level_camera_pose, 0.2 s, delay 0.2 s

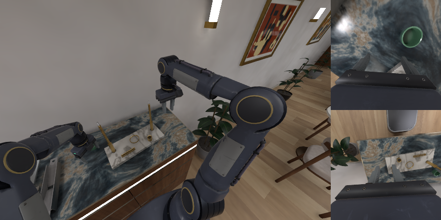R 14 369 441, 0 100 0, -85 0 -53, 34. L -445 633 337, -1 100 0, 22 0 98, 90. Base. Camera 687, 0 65 76, 100 0 0
R504592360500600500415500447034 L389658334499600500522500598090 B500500500

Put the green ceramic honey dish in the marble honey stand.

R504592360500600500415500448034 L387656337
